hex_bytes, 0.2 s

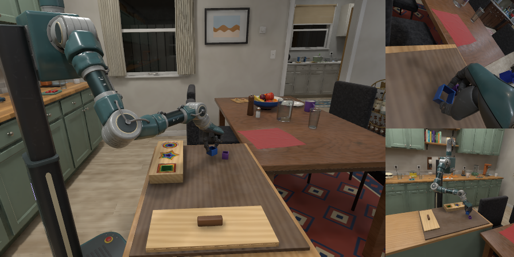R 80 427 928, 1 100 -1, 78 0 62, 18, tips 15 23 124, 15 70 126, 7 43 68, -10 40 60, -21 40 55. Base. Camera 492, -1 34 94, 100 2 0

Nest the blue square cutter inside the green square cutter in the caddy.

7FA789724803800790F658008008008008008008008007E980180C7E17F48027EF800800800
